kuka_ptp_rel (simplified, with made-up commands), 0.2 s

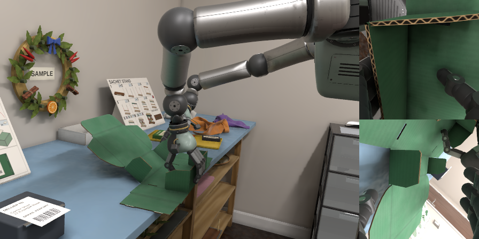R joints 66 35 -86 52 -57 51 -26, 605 -140 108, -8 87 -48, -68 31 67, 113, tips 0 -66 145, 23 65 147, 0 65 147, -23 65 147. L joints 81 17 -112 86 -66 7 -15, 453 59 28, -23 -7 -97, 97 10 -23, 49, tips 0 33 144, 23 -33 147, 0 -33 147, -23 -34 147. Torso joints 820. Base. Camera 115 974 391, 38 -91 -18, -91 -40 8

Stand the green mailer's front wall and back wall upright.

R: PTP_REL {A1 -6.46, A2 -2.06, A3 3.76, A4 -5.02, A5 6.41, A6 3.71, A7 -0.54}
R: GRIP(123.6)
R: SET_thumb({thumb_x 0.0, thumb_y -1.1, thumb_z 0.0})
R: SET_index({index_x 0.0, index_y 1.3, index_z 0.0})
R: SET_middle({middle_x 0.0, middle_y 1.3, middle_z 0.0})
R: SET_ring({ring_x 0.0, ring_y 1.1, ring_z 0.0})
L: GRIP(68.1)
